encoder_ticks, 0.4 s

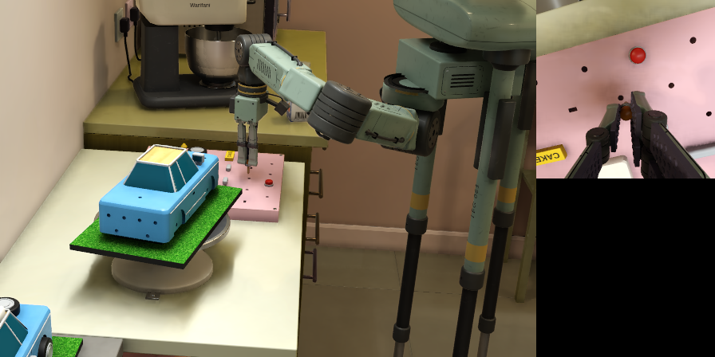R joints -46 108 72 128 -115 -92 -50, 548 -136 935, 0 0 -100, 57 82 0, 10. Torso joints 613. Base. Camera 1088 1668 1662, -29 -88 -38, -96 29 5
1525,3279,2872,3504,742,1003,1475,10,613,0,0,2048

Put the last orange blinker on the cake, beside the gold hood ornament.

1446,3293,2792,3403,692,907,1603,0,612,0,0,2048
